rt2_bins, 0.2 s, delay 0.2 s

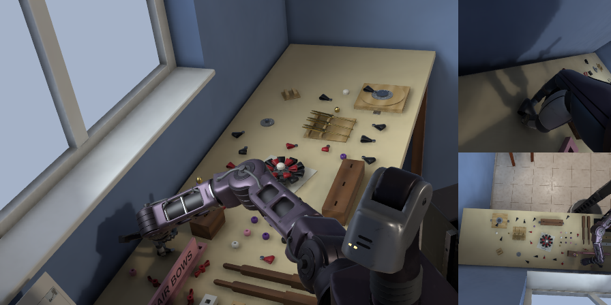R 319 -668 14, -1 -2 -100, -23 -97 2, 8, tips 13 24 105, 13 52 106, 6 37 60, -8 34 54, -18 33 49. Base. Camera 344 469 1021, -17 -81 -55, -95 29 -13

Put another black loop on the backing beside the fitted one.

0 128 128 154 128 128 128 255 128 128 128 128 128 128 128 128 128 128 128 128 128 128 128 128 128 128
